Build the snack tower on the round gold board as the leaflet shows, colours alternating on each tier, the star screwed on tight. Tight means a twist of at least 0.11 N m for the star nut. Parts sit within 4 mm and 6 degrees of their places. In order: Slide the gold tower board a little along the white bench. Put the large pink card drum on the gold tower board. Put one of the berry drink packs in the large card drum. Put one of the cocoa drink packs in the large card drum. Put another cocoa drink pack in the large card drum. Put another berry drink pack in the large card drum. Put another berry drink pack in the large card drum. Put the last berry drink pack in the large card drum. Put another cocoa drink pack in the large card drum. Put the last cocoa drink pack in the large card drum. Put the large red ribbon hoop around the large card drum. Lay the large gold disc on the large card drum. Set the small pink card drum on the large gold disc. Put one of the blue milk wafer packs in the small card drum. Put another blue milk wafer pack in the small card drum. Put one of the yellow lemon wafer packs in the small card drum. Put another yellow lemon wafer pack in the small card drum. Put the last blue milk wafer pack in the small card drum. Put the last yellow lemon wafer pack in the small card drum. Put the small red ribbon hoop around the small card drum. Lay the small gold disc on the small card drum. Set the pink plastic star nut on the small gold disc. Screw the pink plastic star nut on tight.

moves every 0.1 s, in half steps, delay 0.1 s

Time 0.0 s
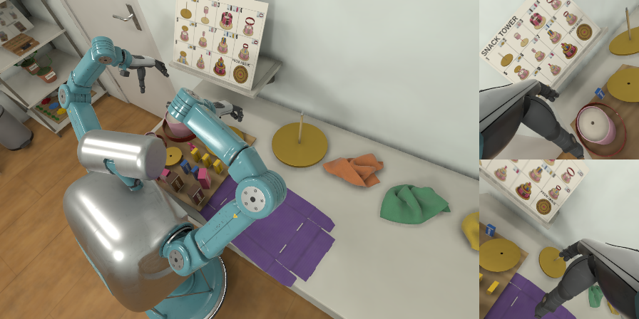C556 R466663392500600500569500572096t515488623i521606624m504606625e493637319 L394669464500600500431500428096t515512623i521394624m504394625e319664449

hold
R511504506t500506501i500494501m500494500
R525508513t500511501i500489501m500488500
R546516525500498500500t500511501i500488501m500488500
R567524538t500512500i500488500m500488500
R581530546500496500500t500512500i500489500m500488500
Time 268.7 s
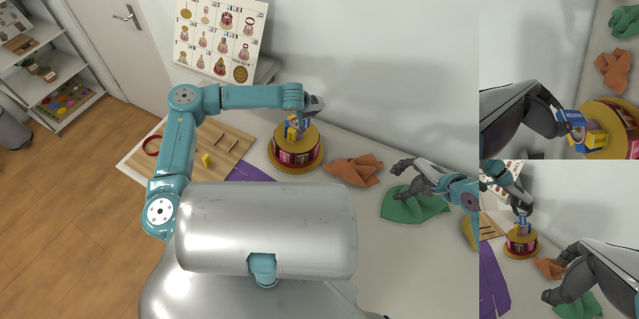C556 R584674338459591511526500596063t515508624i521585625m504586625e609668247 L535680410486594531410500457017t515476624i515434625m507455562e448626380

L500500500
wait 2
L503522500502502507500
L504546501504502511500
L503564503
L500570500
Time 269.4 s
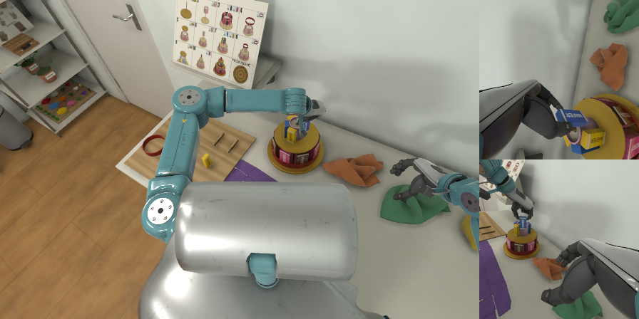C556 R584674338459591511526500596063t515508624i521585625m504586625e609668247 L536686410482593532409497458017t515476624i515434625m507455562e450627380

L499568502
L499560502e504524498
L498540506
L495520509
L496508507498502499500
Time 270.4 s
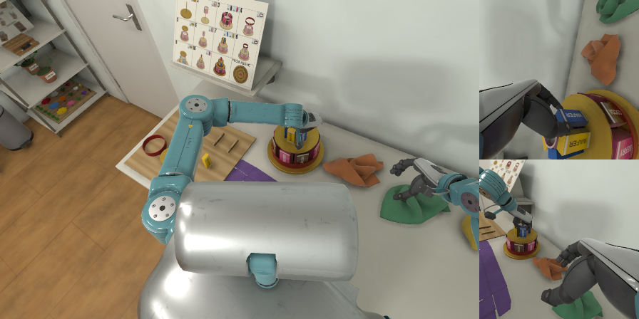C556 R584674338459591511526500596063t515508624i521585625m504586625e609668247 L535701412482593531409496458017t515476624i515434625m507455562e451635380

Lt500497500i500503500
Lt500501500i500499500
Lt500501500i500499500
Lt500502500i500498500
Lt500502500i500498500
Lt500503500i500497500
Lt500502500i500497500m500500502
Lt500500499i500497500m500501506
Lt500499500m500500507
L500498500m500500506
L503488497m499500506
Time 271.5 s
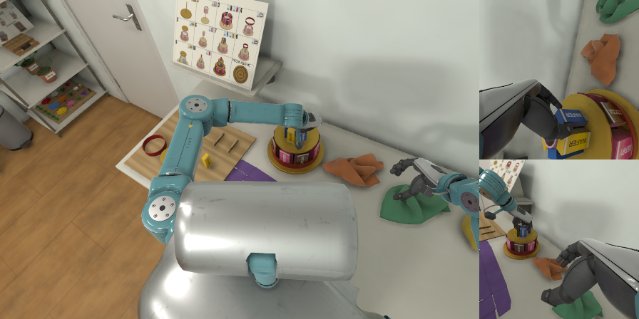C556 R584674338459591511526500596063t515508624i521585625m504586625e609668247 L535701412482593531409496458023t515480624i515428626m507456568e451635380

L504474493m499501504
L504458493m500500502
L497448495498498499500m500500501
L463460498497492497500m500500501
L428480500497486497500
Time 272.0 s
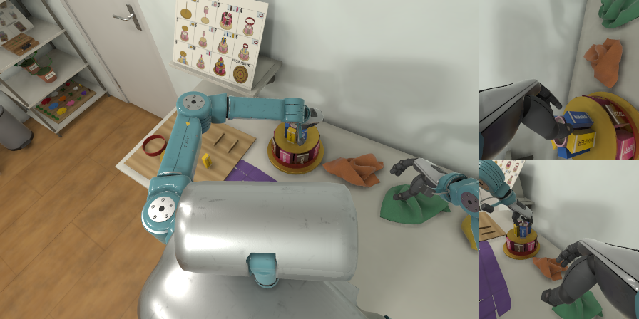C556 R584674338459591511526500596063t515508624i521585625m504586625e609668247 L535693411482593531409497458023t515479624i515427626m506457573e450632381

L403502501495484496500e413496498
L395518501495484496500e403502492
L393526500495486496500e408508486
L393528500494486498500
L393526500494484498500
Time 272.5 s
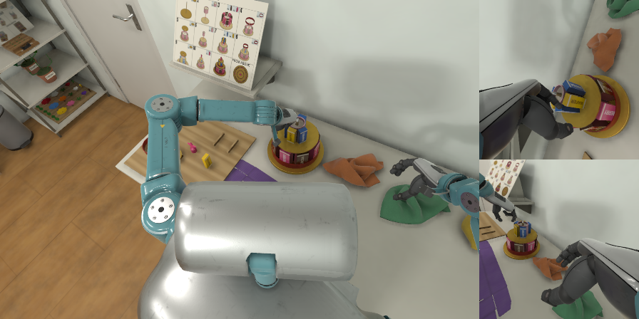C556 R584674338459590511526500596063t515508624i521585625m504586625e609668247 L511694411482595525416498447023t515479624i515427626m506457574e428631379

L392528499495484496500
L393526500495484496500
L392526499495484496500
L393526500495484496500
L392528499495484496500
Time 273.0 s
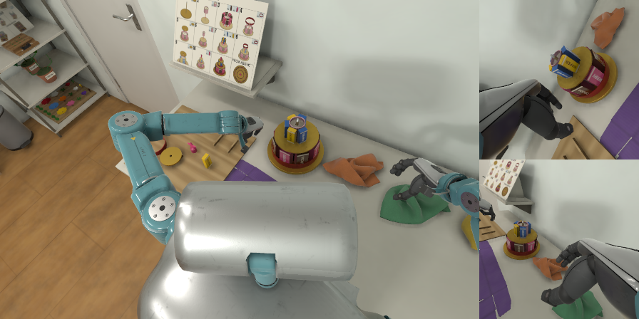C556 R584674338459590512526500596063t515508624i521585625m504586625e609668247 L482701410483597519424499435023t515479624i515427626m506457574e403634369

L392526502497484495500
L393526500497484495500
L392526499495484496500
L393526500495484496500
L403532501498484496500
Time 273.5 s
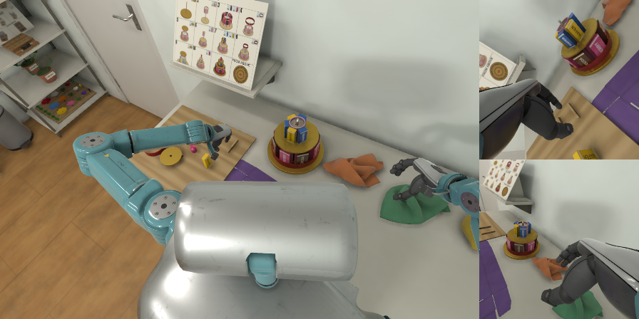C556 R584674338459590512526500596063t515508624i521585625m504586625e609668247 L454708409485598513434500424023t515479624i515427626m506457574e385634352

L420536499498486496500e475500461
Re500504503 L453538500e488506483
L482536500
L496522502
hold
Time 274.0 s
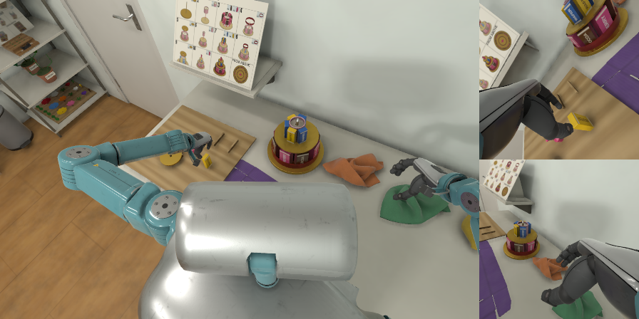C556 R584673338459591512526500596063t515508624i521585625m504586625e609668247 L437717409487599510441500419023t515479624i515427626m506457574e379634345

hold
hold
L503500500
hold
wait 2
L500512500500498500500t500504500i500496500
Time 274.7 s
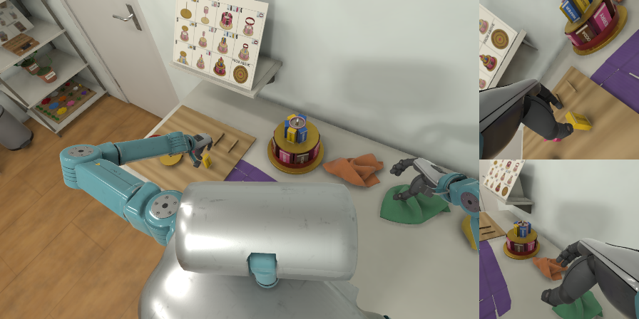C556 R584674338459591511526500596063t515508624i521585625m504586625e609668247 L437718409486599510442500419023t515479624i515427626m506457574e380634345

L499524502500496500500
L499528502t500504500
L500526500
L500524500
L500520500
